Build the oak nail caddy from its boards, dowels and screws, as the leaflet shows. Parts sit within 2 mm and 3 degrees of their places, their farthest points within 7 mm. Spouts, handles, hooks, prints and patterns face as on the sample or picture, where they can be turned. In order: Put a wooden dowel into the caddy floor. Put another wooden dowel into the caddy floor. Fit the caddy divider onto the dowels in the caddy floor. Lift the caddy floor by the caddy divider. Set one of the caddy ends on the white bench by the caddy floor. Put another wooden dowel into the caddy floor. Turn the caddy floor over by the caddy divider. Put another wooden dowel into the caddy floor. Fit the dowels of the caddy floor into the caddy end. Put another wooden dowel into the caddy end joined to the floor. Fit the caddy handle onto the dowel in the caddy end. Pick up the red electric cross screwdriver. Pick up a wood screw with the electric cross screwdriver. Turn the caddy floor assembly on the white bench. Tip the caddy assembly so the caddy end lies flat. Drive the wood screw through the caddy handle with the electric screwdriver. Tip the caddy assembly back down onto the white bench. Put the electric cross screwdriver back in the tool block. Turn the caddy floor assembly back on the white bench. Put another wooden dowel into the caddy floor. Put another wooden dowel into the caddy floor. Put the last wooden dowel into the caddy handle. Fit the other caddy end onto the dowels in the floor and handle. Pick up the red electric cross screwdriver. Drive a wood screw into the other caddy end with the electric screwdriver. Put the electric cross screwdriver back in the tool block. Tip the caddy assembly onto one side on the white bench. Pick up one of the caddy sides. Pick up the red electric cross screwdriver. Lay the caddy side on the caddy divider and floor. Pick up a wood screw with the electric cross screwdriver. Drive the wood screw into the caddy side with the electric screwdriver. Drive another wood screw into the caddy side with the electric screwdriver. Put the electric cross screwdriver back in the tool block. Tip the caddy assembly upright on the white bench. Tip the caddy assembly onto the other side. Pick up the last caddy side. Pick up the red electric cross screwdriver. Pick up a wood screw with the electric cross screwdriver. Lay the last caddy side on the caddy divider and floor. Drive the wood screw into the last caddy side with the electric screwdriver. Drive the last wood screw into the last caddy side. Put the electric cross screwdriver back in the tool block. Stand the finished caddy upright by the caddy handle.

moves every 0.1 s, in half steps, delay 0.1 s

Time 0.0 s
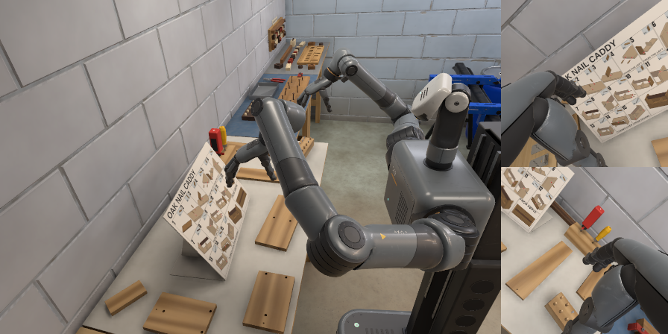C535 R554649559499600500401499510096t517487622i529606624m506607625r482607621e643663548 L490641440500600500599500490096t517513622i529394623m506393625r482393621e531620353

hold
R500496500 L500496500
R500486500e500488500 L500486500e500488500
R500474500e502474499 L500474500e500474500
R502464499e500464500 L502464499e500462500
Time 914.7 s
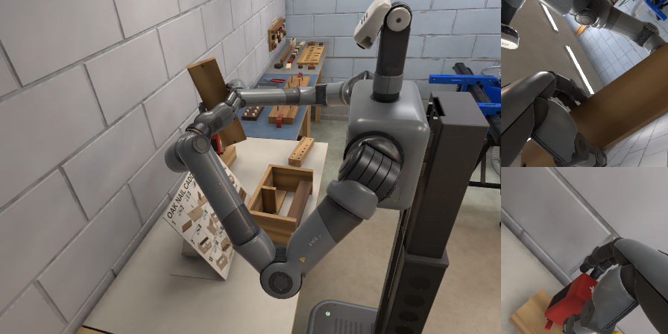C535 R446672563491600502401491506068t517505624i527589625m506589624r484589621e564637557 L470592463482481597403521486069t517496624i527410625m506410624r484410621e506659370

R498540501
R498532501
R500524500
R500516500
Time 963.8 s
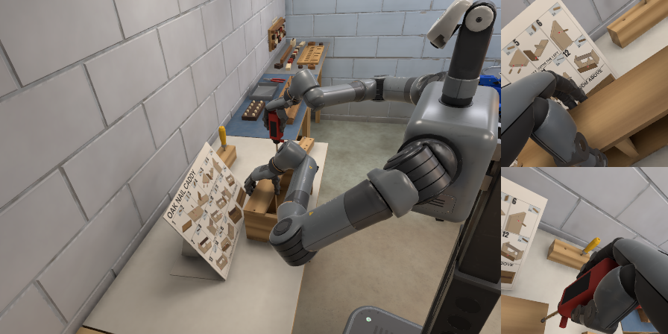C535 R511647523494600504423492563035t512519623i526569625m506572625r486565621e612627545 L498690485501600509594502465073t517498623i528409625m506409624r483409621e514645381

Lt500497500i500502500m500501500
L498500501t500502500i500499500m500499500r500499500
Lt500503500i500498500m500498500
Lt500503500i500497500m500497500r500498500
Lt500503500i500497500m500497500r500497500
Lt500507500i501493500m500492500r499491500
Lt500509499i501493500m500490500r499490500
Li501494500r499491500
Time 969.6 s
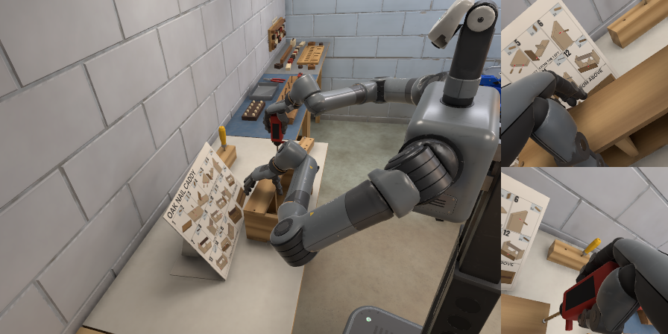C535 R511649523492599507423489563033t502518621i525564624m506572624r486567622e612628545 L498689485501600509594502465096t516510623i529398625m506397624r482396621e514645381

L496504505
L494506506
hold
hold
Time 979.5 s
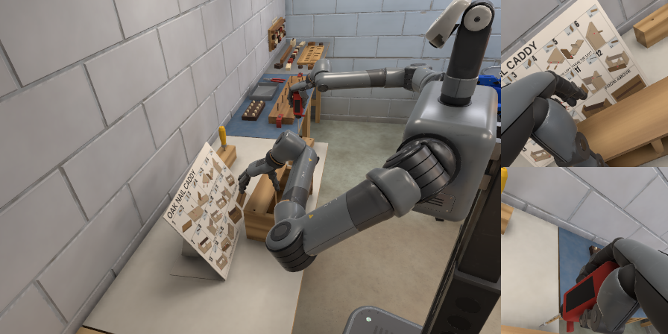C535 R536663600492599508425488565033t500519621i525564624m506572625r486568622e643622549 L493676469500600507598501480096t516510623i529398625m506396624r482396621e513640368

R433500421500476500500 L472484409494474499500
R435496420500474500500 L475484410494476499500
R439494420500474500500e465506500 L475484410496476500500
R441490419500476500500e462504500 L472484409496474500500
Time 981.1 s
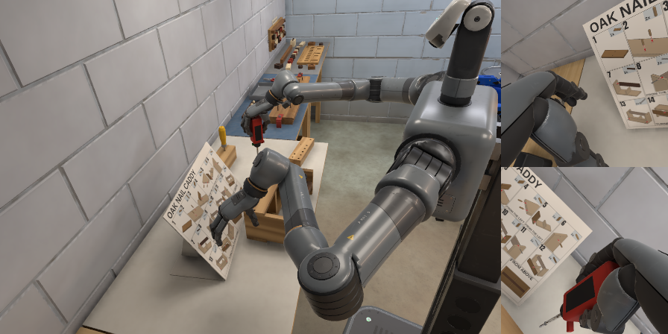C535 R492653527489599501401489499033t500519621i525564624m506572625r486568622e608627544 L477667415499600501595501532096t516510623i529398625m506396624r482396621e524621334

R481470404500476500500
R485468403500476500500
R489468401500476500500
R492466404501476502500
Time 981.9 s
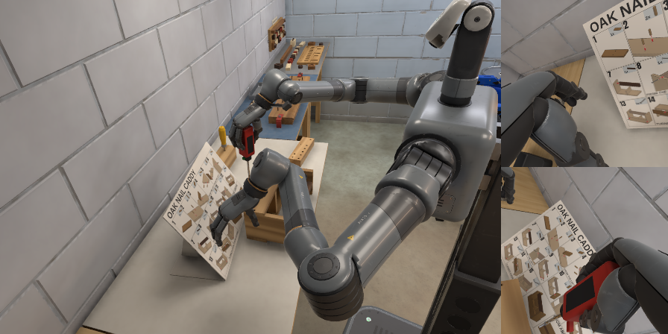C535 R486640484489599497408489462033t500519621i525564624m506572625r486568622e589623535 L477667415499600500595501532096t516510623i529398625m506396624r482396621e524622334

R511468404500476500500
R514474412500478500500
R514484423500480500500e472484477
R512498443498486501500
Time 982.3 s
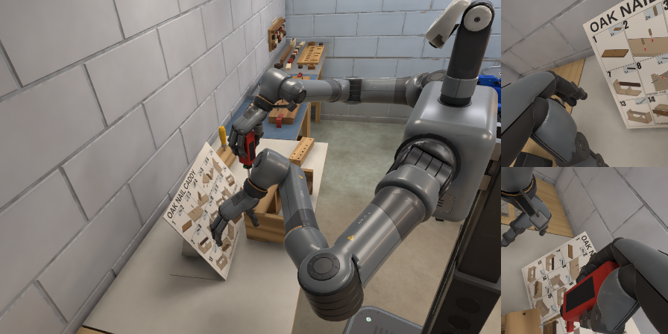C535 R488634463490599496416489447033t500519621i525564624m506572625r486568622e581620529 L477667415499600500595501532096t516510623i529398625m506396624r482396621e524622334

R507512465498490501500
R505526485
R502528496
R501520502t517552479m500480492r501490497
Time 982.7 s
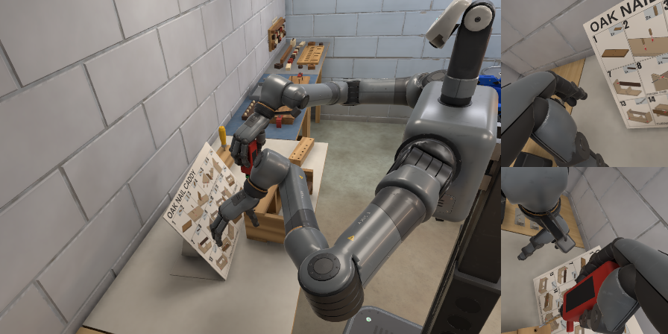C535 R490638454490599494421489440033t500519621i525564624m506572625r486568622e579621526 L477667415499600501595501532096t516510623i529398625m506396624r482396621e524621334

R503512501
R502504499
hold
hold
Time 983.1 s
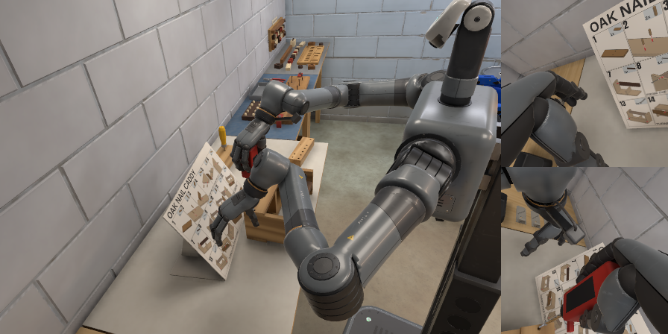C535 R490641454490599494421489440033t500519621i525564624m506572625r486568622e580623527 L477667415499600501595501532096t516510623i529398625m506396624r482396621e524621334

hold
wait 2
R503498501
hold
R501498502
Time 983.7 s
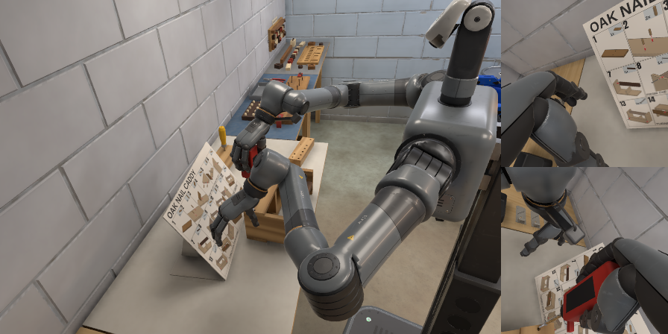C535 R490641454490599494421489440033t500519621i525564624m506572625r486568622e580623527 L477667415499600501595501532096t516510623i529398625m506396624r482396621e524621334

hold
hold
R503494501502500499500
R503492501
R501494502
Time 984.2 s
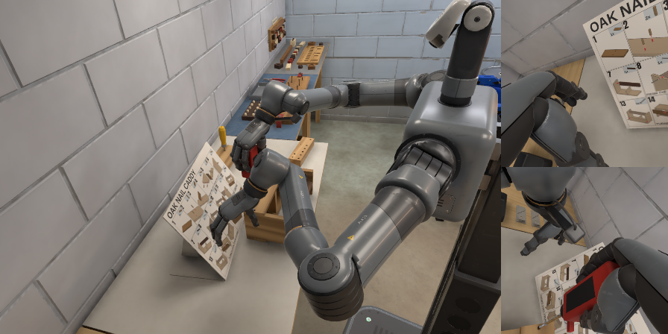C535 R490641455491599495421489440033t500519621i525564624m506572625r486568622e580622527 L477667415499600501595501532096t516510623i529398625m506396624r482396621e524621334

hold
R501502502
R503508501
R503510501
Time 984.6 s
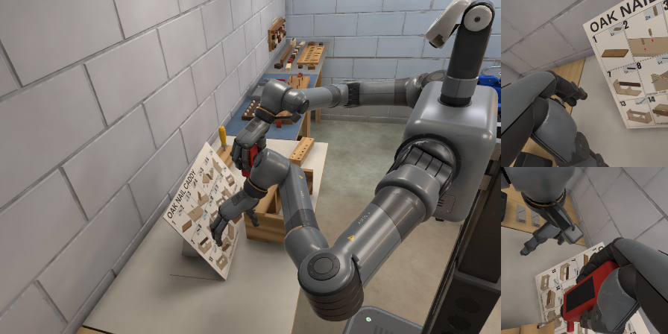C535 R490641455491599495421489440033t500519621i525564624m506572625r486568622e580623527 L477667415499600501595501532096t516510623i529398625m506396624r482396621e524621334

R503508501
R500506500
hold
R502500499
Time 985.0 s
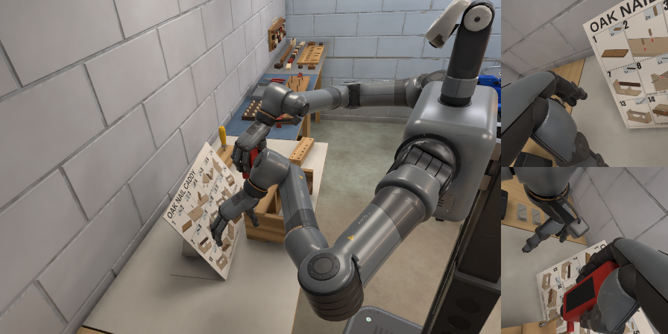C535 R490643455491599495421489440033t500519621i525564624m506572625r486568622e580623527 L477667415499600501595501532096t516510623i529398625m506396624r482396621e524621334

R502500499
R503500501
R503500501
hold
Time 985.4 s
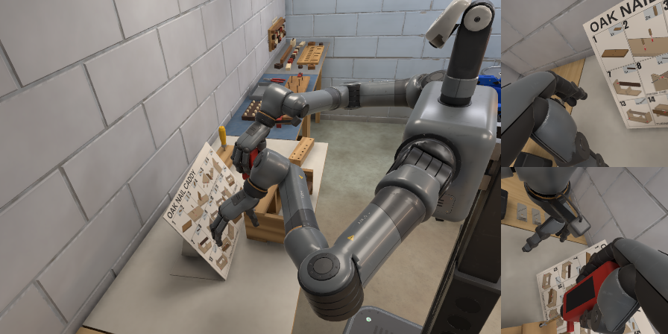C535 R490643455491599495421489440033t500519621i525564624m506572625r486568622e581624527 L477667415499600501595501532096t516510623i529398625m506396624r482396621e524621334

hold
R500498500
R502498499
R503496498
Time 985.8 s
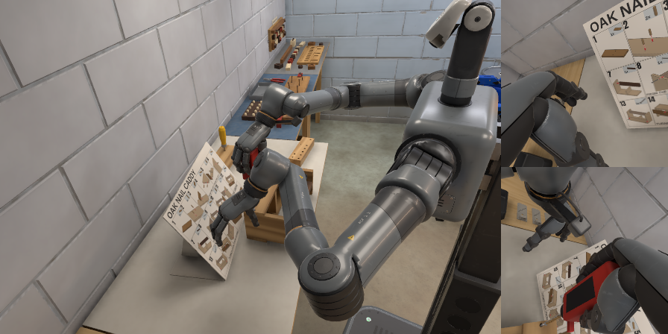C535 R490643455491599495421489440032t500519621i525564624m506572625r486568622e581624527 L477667415499600501595501532096t516510623i529398625m506396624r482396621e524621334

R505496497
R506496499
R506498499
hold
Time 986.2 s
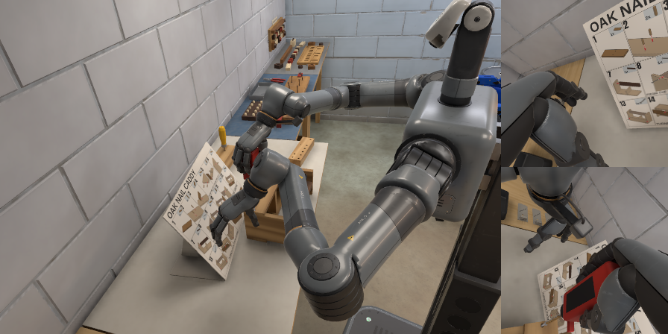C535 R491643455491599495421489440032t500519621i525564624m506572625r486568622e581624527 L477667415499600501595501532096t516510623i529398625m506396624r482396621e524621334

R500500500
R500502500
R500502500
R498502501
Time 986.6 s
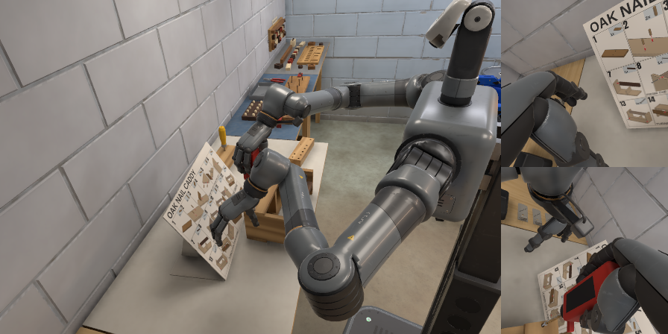C535 R491644454491599495421489440032t500519621i525564624m506572625r486568622e581624527 L477667415499600501595501532096t516510623i529398625m506396624r482396621e524621334

R497502502
R496504500
R496504500
R497508502
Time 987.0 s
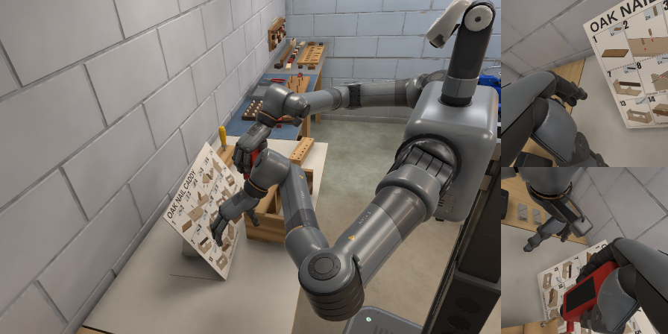C535 R491644455491599495421489440032t499519621i525564624m506572625r486568622e581624527 L477667415499600501595501532096t516510623i529398625m506396624r482396621e524621334

R497510502
R498512501
R498514501
hold
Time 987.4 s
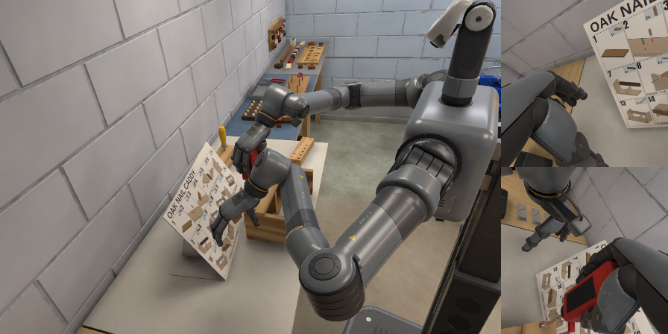C535 R490644455490599495421489440032t498519620i525563624m506572625r486568622e580624527 L477666415499600501595501532096t516510623i529398625m506396624r482396621e524621334

Rt520552479r501491497
hold
R499514503
hold
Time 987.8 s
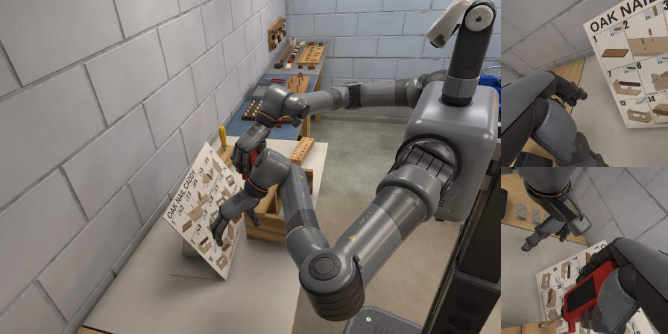C535 R490644455490599495421489440032t498519620i525563623m506572625r486568622e580624527 L477666415499600501595501532096t516510623i529398625m506396624r482396621e524621334

hold
R497518502
R497518502500500496500
hold
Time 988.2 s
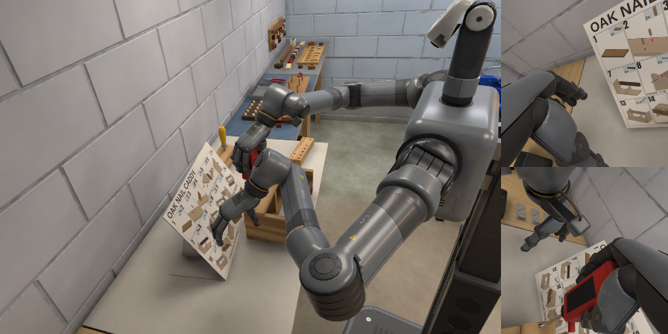C535 R490643455489599495421489440032t499519621i525563623m506572624r486568621e580624527 L477666415499600501595501532096t516510623i529398625m506396624r482396621e524621334

hold
R499520503
hold
Rt521552479i498475488r501492498
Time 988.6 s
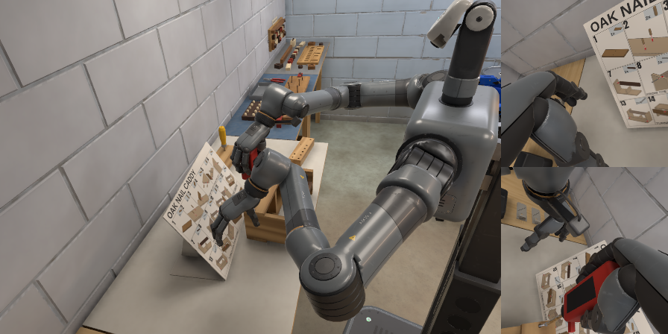C535 R490643455490599495421489440032t499519621i525563623m506572624r486568621e580624526 L477666415499600501595501532096t516510623i529398625m506396624r482396621e524621334

hold
R498516501
R500512500
R501510502
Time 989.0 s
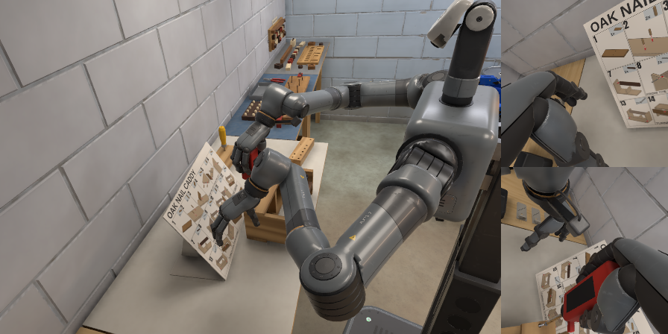C535 R490643455490599496421490440033t500518621i525564624m506572624r486568621e580623526 L477666415499600501595501532096t516510623i529398625m506396624r482396621e524622334

R501506502
hold
hold
hold
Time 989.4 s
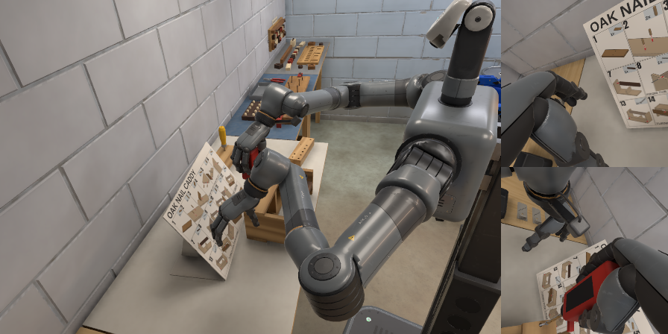C535 R490643455491599495421490440033t501518621i525564624m506572624r486568621e580623527 L477667415499600501595501532096t516510623i529398625m506396624r482396621e524621334

hold
hold
hold
hold
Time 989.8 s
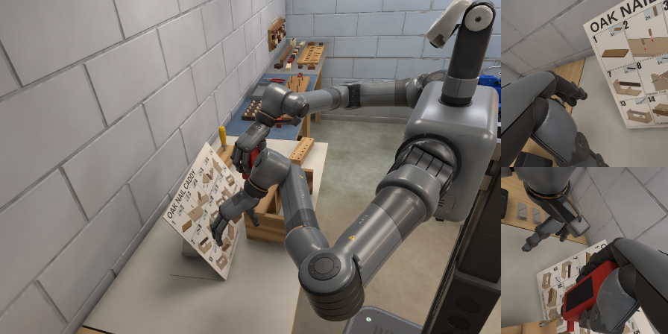C535 R490643455491599495421490440033t501518621i525564624m506572624r486567621e580623527 L477666415499600501595501532096t516510623i529398625m506396624r482396621e524621334

hold
hold
Rt517553478r501493499
hold
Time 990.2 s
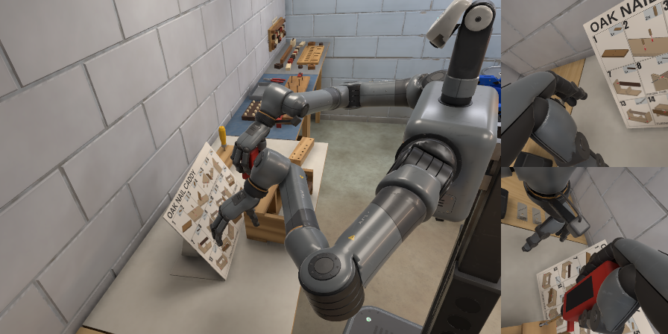C535 R490643455491599495421490440033t501518621i525564624m506572624r486567621e580623527 L477666415499600501595501532096t516510623i529398625m506396624r482396621e524621334

hold
hold
hold
hold
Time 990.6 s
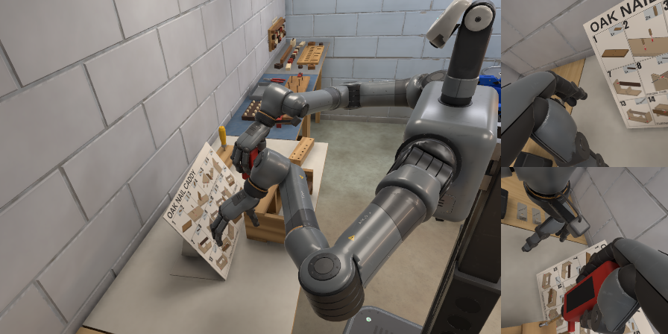C535 R490643455491599495421490440032t499519621i525564624m506572624r486568622e580624527 L477667415499600501595501532096t516510623i529398625m506396624r482396621e524621334

hold
hold
hold
hold
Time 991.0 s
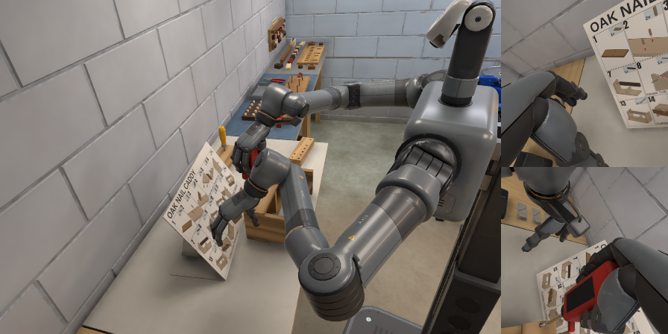C535 R490643455491599495421490440032t499519621i525564624m506572624r486568622e580624527 L477667415499600501595501532096t516510623i529398625m506396624r482396621e524621334

hold
hold
hold
hold
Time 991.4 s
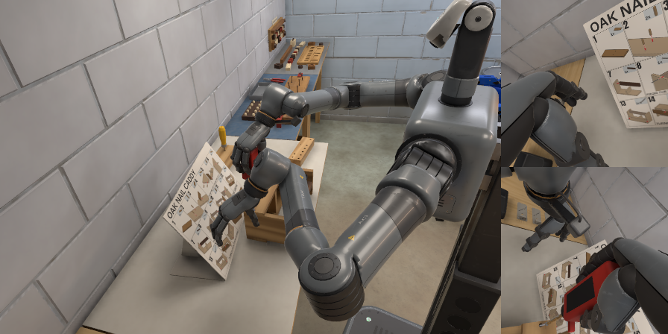C535 R490643455491599495421490440032t499519621i525564624m506572624r486568622e580623527 L477667415499600501595501532096t516510623i529398625m506396624r482396621e524621334

hold
hold
hold
hold
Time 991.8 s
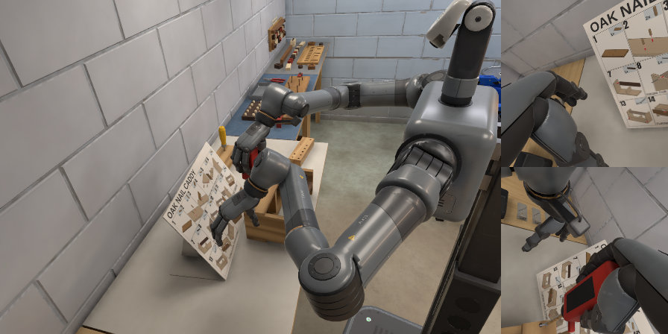C535 R490643455491599495421490440032t499519621i525564624m506572624r486568622e580623527 L477667415499600501595501532096t516510623i529398625m506396624r482396621e524621334

hold
hold
hold
hold
